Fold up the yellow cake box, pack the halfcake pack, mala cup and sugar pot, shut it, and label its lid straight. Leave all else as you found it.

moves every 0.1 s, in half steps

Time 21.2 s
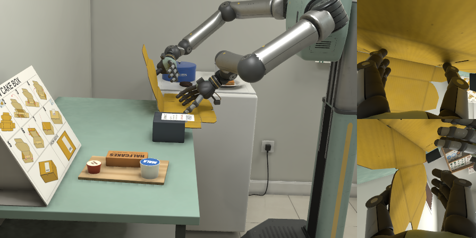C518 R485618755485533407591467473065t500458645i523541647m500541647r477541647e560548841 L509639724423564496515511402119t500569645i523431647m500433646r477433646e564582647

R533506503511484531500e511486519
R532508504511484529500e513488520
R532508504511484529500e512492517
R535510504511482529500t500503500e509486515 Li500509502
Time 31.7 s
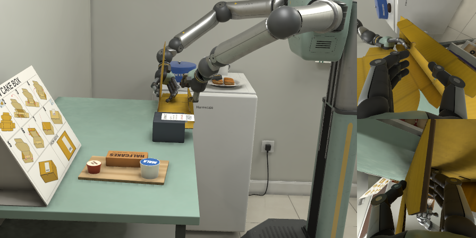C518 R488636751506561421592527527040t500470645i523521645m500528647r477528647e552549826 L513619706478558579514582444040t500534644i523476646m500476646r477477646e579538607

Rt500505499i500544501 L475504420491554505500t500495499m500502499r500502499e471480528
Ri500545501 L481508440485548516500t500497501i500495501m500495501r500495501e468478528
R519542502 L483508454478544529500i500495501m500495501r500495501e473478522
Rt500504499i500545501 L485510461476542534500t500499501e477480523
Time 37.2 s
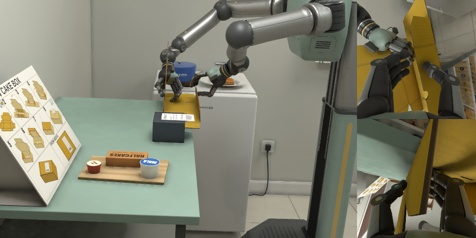C518 R493636751506560420592527528040t500470645i523524644m500528647r477528647e554547830 L522626749429558539551581472027t500523644i523477646m500478646r477478646e552553647

Lt500496499i500502500m500501500r500501500
L494500501500500503500t500496499m500502500r500502500
Lt500495499i500502500
Lt500493499i500502500m500503500r500503500
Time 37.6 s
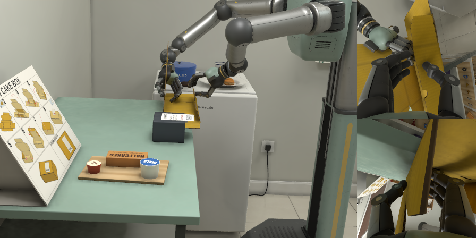C518 R493636751506560420592527528040t500471645i523524644m500528647r477528647e554547830 L521626749428557540550582472025t500522644i523479646m500479646r477479646e552551648

Lt500493499i500503500
Lt500492498i500503499m500503499r500503499
Lt500492498i500504499m500504499r500504499
Lt500492498i500504499m500504499r500504499
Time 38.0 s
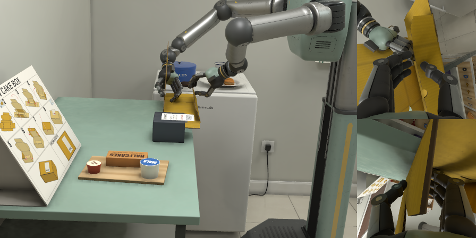C518 R493636751506560420592527528039t500471645i523524644m500528647r477528647e553547830 L521626749428557540550582472016t500517643i523482645m500482645r477482645e552551647

L489508501502500504500t500492498i500504500m500504500r500504500
L479518501504500505500i500503500m500503500r500503500e490478520
L472526501504500508500t500494499i500503500m500504500r500504500e488480529
L470528500504500508500i500503500e491494528
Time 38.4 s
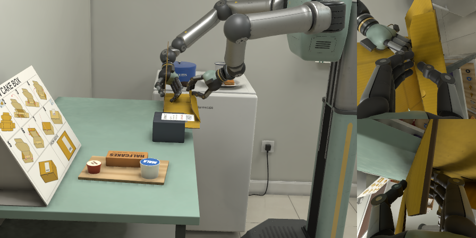C518 R493636751506560420592527528039t500471645i523524644m500528647r477528647e554547830 L517629749426554541547584474005t500510641i523486645m500487645r477487645e551548651

L478520499504500505500t500510505i500497502m500497502r500497502e496504515
L490510500t500514506
Lt500517506
Lt500518506r500498500
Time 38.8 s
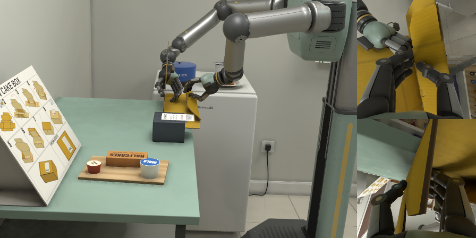C518 R493636751506560420592527528040t500471645i523523644m500528647r477528647e553547830 L515631749425551542545586476007t500509641i523484647m500484647r477484647e550548653

Lt500519506m500499500
Lt500520507
L496510499t500522507
L507492485t500526506i500497500m500497500r500497500
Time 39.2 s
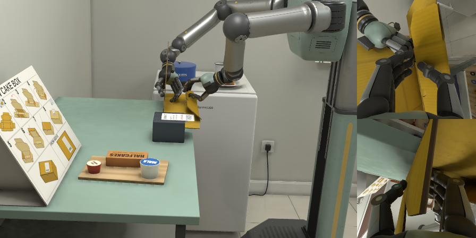C518 R493636751506560420592527528040t500471645i523523644m500528647r477528647e553547830 L515630749425551542545586476010t500511642i523483647m500484647r477484646e550548653

L522458461t500528506
L523446437497512498500t500523504i500498500r500498500e525452416
Rt500501500 L507460425497534498500t500517501i500496500m500496500r500496500e550454379
R518540509e502520497 L491476417497550498500t500508499e580474354
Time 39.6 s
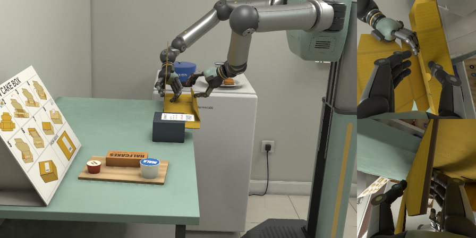C518 R493636751506560420592527528040t500471645i523524644m500528647r477528647e553547830 L518622738431553549543585469039t500537648i523480647m500480647r477481646e556540635

R517540508e500520493 L483484411497558498500t500505498i500495500m500495500r500494500e596490356
R515540507e499524492 L477488412497560498500t500502498i500494500m500494500r500494500e594498388
R512542507e502524491 L476492413496558499500t500500498i500494500m500494500r500494500e578504421
R512542507 L476494410494558498500t500497498e552500452
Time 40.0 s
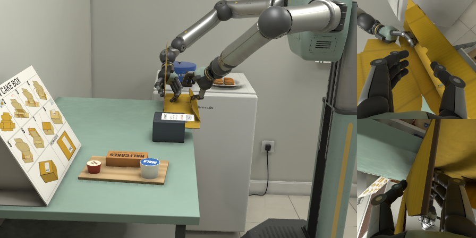C518 R492636751506560420592527528039t500471645i523525644m500528647r477528647e553547829 L514618719458555572526583451049t500540646i523474647m500474647r477474647e575539610

R511542506 L478496410495558496500t500495499r500498500e523484480
R509544505i500546500 L479500413495558496500t500495499e496480502
R509544505i500544500 L477502419493558500500t500493500e477490520
L477504432488554509500t500493500
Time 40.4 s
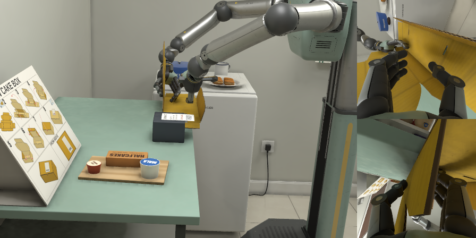C518 R491636751507560420593526528039t500471645i523528644m500528647r477528647e553548828 L510618700491559580503581441045t500535645i523472647m500472647r477472647e576536609

R512546504t500499500i500541501 L481508450481546521500e467476530
Ri500540501 L481510460478540531500e476482527
R515546504i500539501 L481512463476540534500e479484524
Ri500538502 L482514468477538533500e480488523
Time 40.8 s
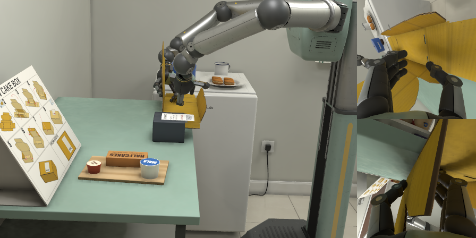C518 R491636751507560420593525528040t500471645i523528644m500528647r477528647e553548828 L507620690503570571467568435040t500530645i523472647m500472647r477472647e571532614

Ri500537502 L484512472481532528500e485488516
Ri500536502 L487510477486526522500e488492516
Ri500535503 L491506485491518515500e493496510
Ri500534503 L493504492494508508500e496500505
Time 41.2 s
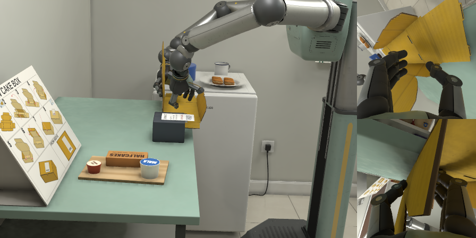C518 R491636751508560420593525528040t500470645i523528644m500528647r477528647e553548828 L504622684503578563443553437040t500530645i523472647m500472647r477472647e569530617

L497502498496502502500
Ri500533504
Ri500533504 L498500503500500500500
Ri500532504
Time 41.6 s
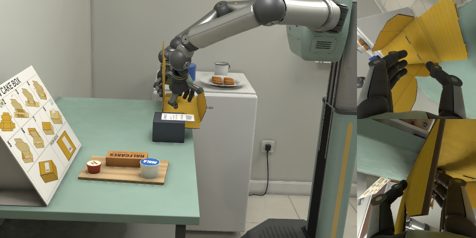C518 R491636751508560420593525528040t500470645i523527644m500528647r477528647e553548828 L504623684502579561441551437040t500530645i523472647m500472647r477472647e569530617

Ri500532504 L486508499496506505500
Ri500531504 L462520493491516515500
L446526491487524520500e463506545
L443530492486526522500e462510549
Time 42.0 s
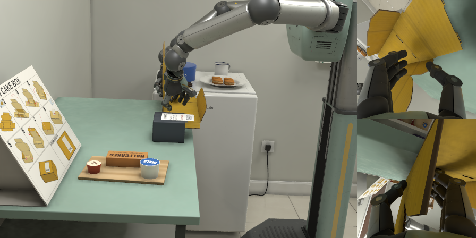C518 R492636751508560420593525528040t500470645i523526644m500528647r477528647e553548828 L497626682501582557431541441040t500530645i523472647m500472647r477472647e564530623

Ri500530505 L449530504486524522500e467516546
L460528519488520519500e473520542
Ri500529505 L474524538493514512500e476518537
L489518547e485516526
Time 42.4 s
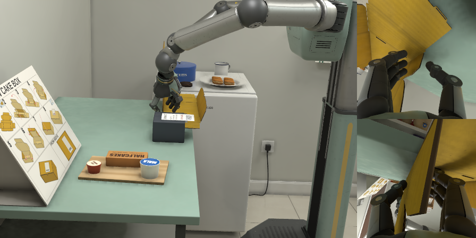C518 R492636751508560421593524528040t500470645i523526644m500528647r477528647e553548828 L488632686498587550418527450040t500530645i523472647m500472647r477472647e558534632

Rt500501500 L512514540500500503500e500508500
Ri500529505 L537508514505496504500e523500460
L550506498512494507500e544510433
L548508499521492511500
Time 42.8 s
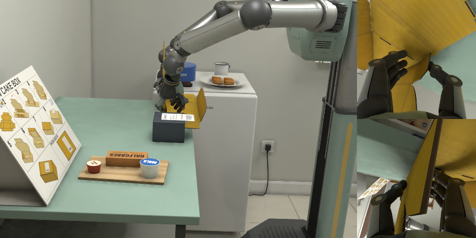C518 R492636751508560421593524528040t500470645i523525645m500528647r477528647e553548828 L495634691494584553417526450040t500530645i523472647m500472647r477472647e562535625

L541510509528490516500
L537512518529488518500t500499500
L533510526529488518500
Ri500529505 L530508533528490516500
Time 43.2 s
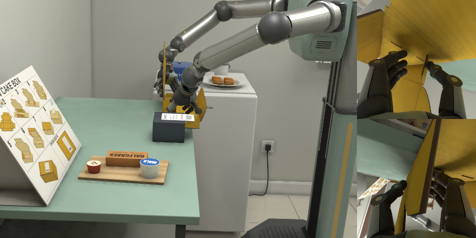C518 R492636751508560421593524528040t500470645i523525645m500528647r477528647e553548828 L503635694479570568418526448040t500530645i523472647m500472647r477472647e574544611

L523506543520492513500
L513502555t500498500
Rt500502500 L500498566
L484500566
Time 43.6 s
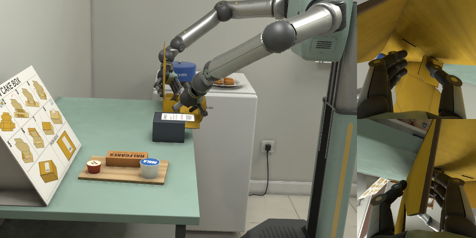C518 R492636751508560421593524528040t500470645i523525645m500528647r477528647e553548828 L507635705472562573419526447040t500530645i523472647m500472647r477472647e576550611

Rt500502499 L470502558e458506541
L456504547
L458504531
L479504514
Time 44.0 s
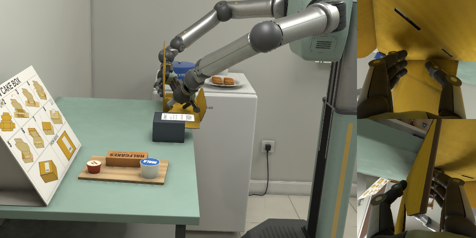C518 R492636751508560421593524528040t500470645i523525645m500528647r477528647e553548828 L499635716472562573419526448039t500528645i523472647m500472647r477472647e568551619

L512486491t500503500i500498500m500497500r500497500
L546458467t500504500
L555446454504494488500r500498500
L540458455509486469500t500506500i500496500m500496500r500496500
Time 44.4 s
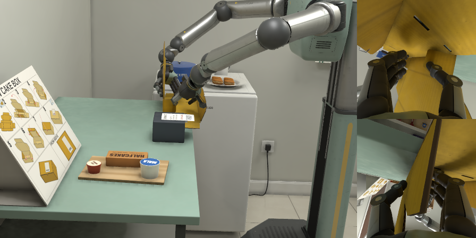C518 R492636751508561421593524528040t500470645i523525645m500528647r477528647e553548828 L507628710473562573421529446044t500531645i523470647m500470647r477470647e575547611

Rt500502500 L521472456513480454500t500503500i500497500m500498500r500498500
L511476456513476450500t500505500i500495500m500495500r500495500e520484480
L511478453515474448500t500502500i500498500m500498500r500498500e519484482
L513478454515476448500t500505500i500495500m500495500r500495500e523492483
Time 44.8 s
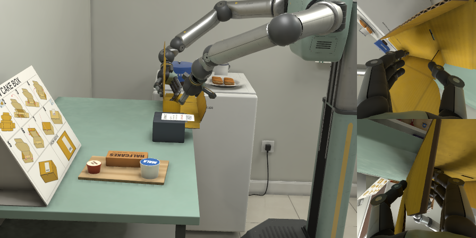C518 R492636751508560421593524528040t500470645i523525645m500528647r477528647e553548828 L511622700482563576447559439052t500535645i523466647m500466647r477466647e581543606

L519486452513478450500t500503500i500498500m500498500r500498500e526496482
L529492446512478449500t500505500i500495500m500495500r500495500
L542502446509480449500t500505500i500495500m500495500r500495500
L555516452508484453500
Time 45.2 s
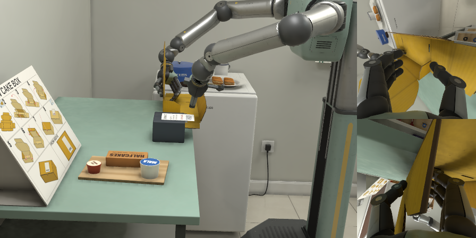C518 R492636751508560421593524528040t500471645i523525645m500528647r477528647e553548828 L519620689493560579485578439060t500539645i523462647m500461647r477462647e587543601

L564530473507488465500t500503500
L572542505
L556542536
L520528556
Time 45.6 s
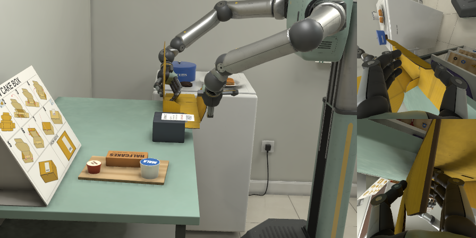C518 R492636751508561421593524528040t500471645i523525645m500528647r477528647e553548828 L533627688498559581501581441065t500542645i523460647m500459647r477460647e594546598

L483512548498500499500
L454496517
L439490501e463492522
L435490508e456494527
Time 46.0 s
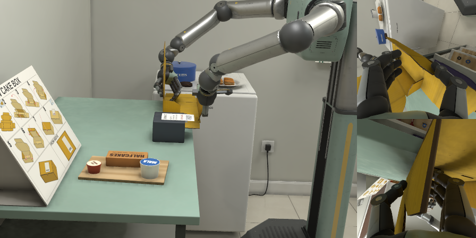C518 R492636751508561421593524528040t500471645i523525645m500528647r477528647e553548828 L526628694498559581501581441065t500542645i523460647m500459647r477460647e586547602

L438492525e456502531
Ri500530505 L447492540t500501500e457506533
L463492552e460500532
Ri500530504 L479492560e469502527
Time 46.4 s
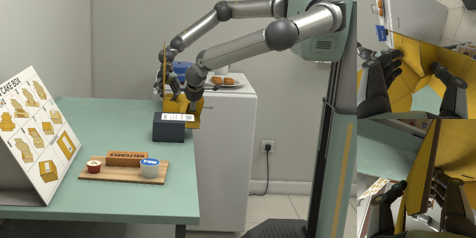C518 R492636751508560421593524528040t500471645i523525645m500528647r477528647e553548828 L515625702499559581501581441066t500543645i523460647m500459647r477460647e577548609

L498494562
L515498562
L529508558
L536520548t500499500
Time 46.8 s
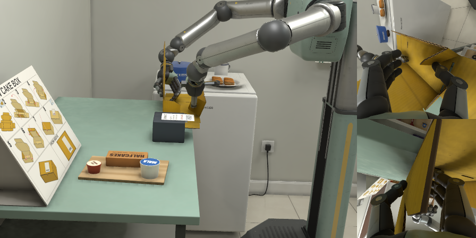C518 R492636751508560421593524528039t500471645i523525645m500528647r477528647e553548828 L518625715498559581501581441067t500544645i523460647m500459647r477459647e574550613

L530518533
L513510515
L484504485t500499500i500501500m500501500r500501500
Ri500530504 L443498449t500495500i500502500m500502500r500503500
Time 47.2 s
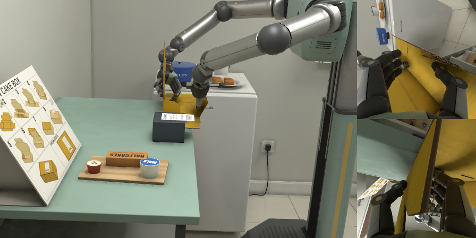C518 R492636751508560421593524528039t500471645i523525645m500528647r477528647e553548828 L521627718498559581501581441066t500543645i523460647m500459647r477460647e574552613

L445494417t500493500i500504500m500504500r500504500e507480490
L489490400t500499500i500500499m500501500r500499500e531472466
L528494405496500512500i500499500m500499500r500499500
L546502427490502535500t500503500i500498500r500498500
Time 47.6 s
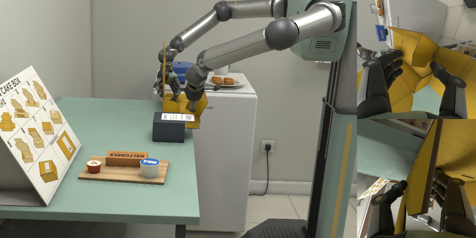C518 R492636751508560421593524528039t500471645i523526645m500528647r477528647e553548828 L517626698496560580498580440061t500540645i523461646m500461647r477461647e581547606

L555512449485502552500
L556518457482502557500
Rt500501500 L557522458480502558500
L556522460482502559500
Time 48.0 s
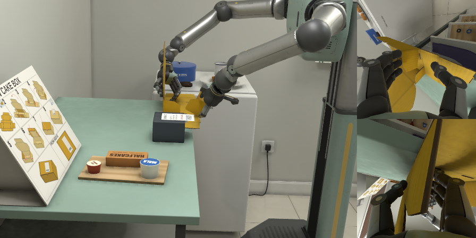C518 R492636751508560421593524528039t500471645i523526645m500528647r477528647e553548828 L529629687471563572466564431063t500541645i523460647m500460647r477460647e602546594

L555522462483502558500
L547518465487502550500
L535516474489500537500
L522512484490500525500
